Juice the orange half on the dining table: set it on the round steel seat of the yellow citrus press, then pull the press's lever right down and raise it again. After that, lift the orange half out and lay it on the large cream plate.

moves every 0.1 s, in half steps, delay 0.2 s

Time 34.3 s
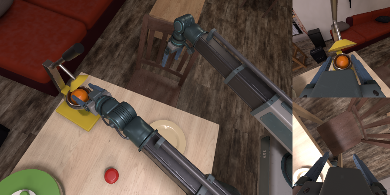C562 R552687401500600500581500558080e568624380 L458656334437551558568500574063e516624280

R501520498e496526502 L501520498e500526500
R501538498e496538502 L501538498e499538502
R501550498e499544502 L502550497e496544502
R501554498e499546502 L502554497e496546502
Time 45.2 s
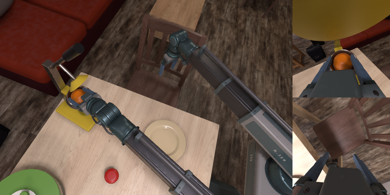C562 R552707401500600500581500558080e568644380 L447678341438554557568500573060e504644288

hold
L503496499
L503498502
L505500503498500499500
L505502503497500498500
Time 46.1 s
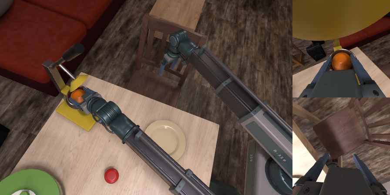C562 R553707401500600500581500558080e568644380 L448679342439556556568500574060e504644290

hold
hold
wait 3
L500500500
L500502500499500497500
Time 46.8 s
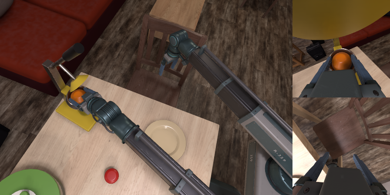C562 R552707401500600500581500558080e568644380 L448680342439556556568501574064e504644290

L500504500499500495500
L500508500
L500510500498500492497
hold
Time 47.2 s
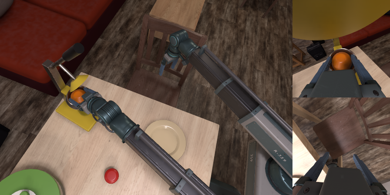C562 R553707401500600500581500558080e568644380 L448680342439557555568502574064e504644290

L500510500
hold
hold
hold
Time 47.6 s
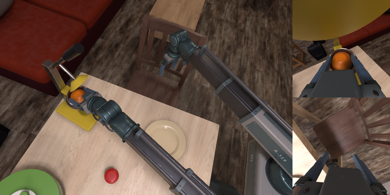C562 R553707401500600500581500558080e568644380 L448680342438557554568503573063e504644291

L501506503502500492500
L502504501504500493500
L502500501506500494500
L503498502505500496500
L503498502505500496500
hold
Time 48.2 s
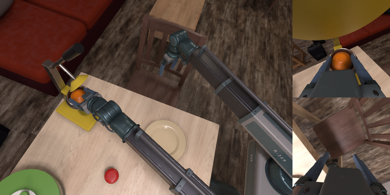C562 R552707401500600500581500558080e568644380 L448680342438556555568502574063e504644290

L500500500
L500504500500500496500
L499508502497500494500
L497512501498500492500
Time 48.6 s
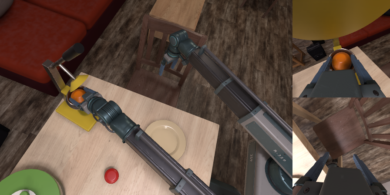C562 R553707401500600500581500558080e568644380 L448680342439556555568501574062e504644290

L497514501498500492500
L496516500498500492500
hold
hold
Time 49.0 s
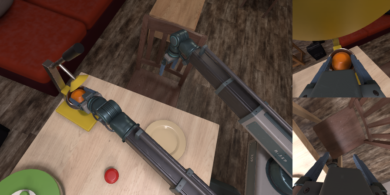C562 R553707401499600500581500558080e568644380 L448680342439558555568502574062e504644291

L497502501500500500500
hold
hold
hold
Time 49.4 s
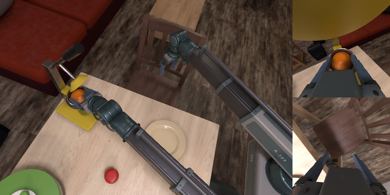C562 R552707401500600500581500558080e568644380 L448680342438557554568504573063e505644291

L501498498500500500500
hold
hold
R501496498
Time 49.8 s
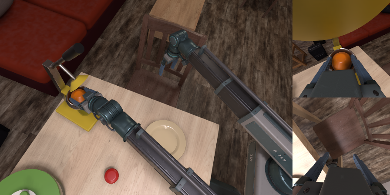C562 R552707401500600500581500558080e568644380 L448680342438557554568504574063e505644291

L501496498500500500500
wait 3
L498506499501500494500
L496512500501500487503
L496514500
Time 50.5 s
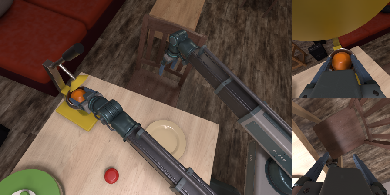C562 R552707401500600500581500558080e568644380 L448680343437556554568505574062e505644291

hold
hold
L497512501
L497512501500500493500
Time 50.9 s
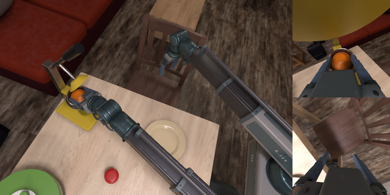C562 R553707401500600500581500558080e568644380 L448680342439558554568502574064e504644291

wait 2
L498504499502500497500
L501498498503500499500
L501494498504500500500
L502490497504500500497
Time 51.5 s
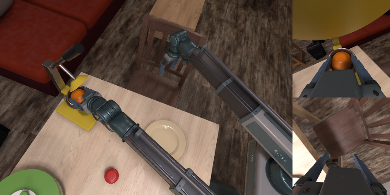C562 R552707401500600500581500558080e568644380 L448680342439557555568501574064e504644290

L502490497504500500500
hold
hold
hold
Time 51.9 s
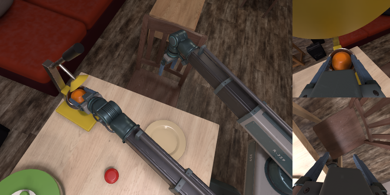C562 R552707401500600500581500558080e568644380 L448680342439556556568500574063e505644290

L501496498
L500498500500500500500
L497498501
L495496501
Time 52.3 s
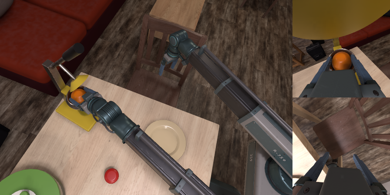C562 R552707401500600500581500558080e568644380 L448680342439556556568500574063e504644290

L494496503
L495494504
L496490502503500502500
L499486502504500505500
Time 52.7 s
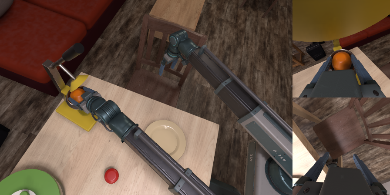C562 R552707401500600500581500558080e568644380 L447680343439556556568500574063e503644291

L505488496
L509492492
L512494486
L512496486
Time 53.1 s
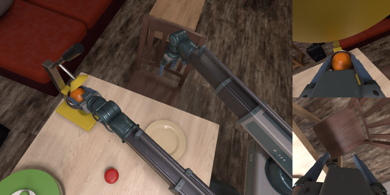C562 R552707401500600500581500558080e568644380 L448679343438554557568500574063e505644290

hold
L506498494
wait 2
L503498495
L502496497
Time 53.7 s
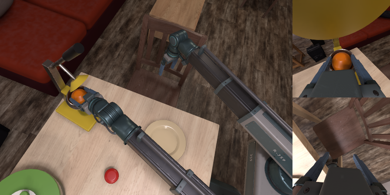C562 R552707401500600500581500558080e568644380 L449678342438554557568500574063e506644289

L499492497502500501500
L498486499504500505500
L497478501508500507500
L500472500508500509500
L507470492508500509500
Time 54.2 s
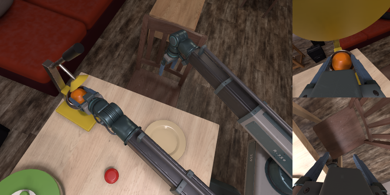C562 R552707401500600500581500558080e568644380 L448676342437551558568500574063e506644288

L516472484508500509500
L530476476508502507500
L543482469506504506500
L557488461502506504500
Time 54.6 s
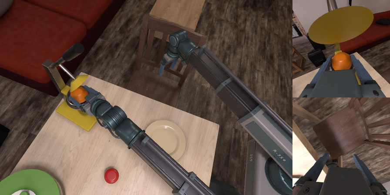C562 R552707401500600500581500558080e568644380 L453671339434543562568500573063e511644284

L568492458502508501500
L580496458500512500500
L588498459500518500500
L598498462500522500500
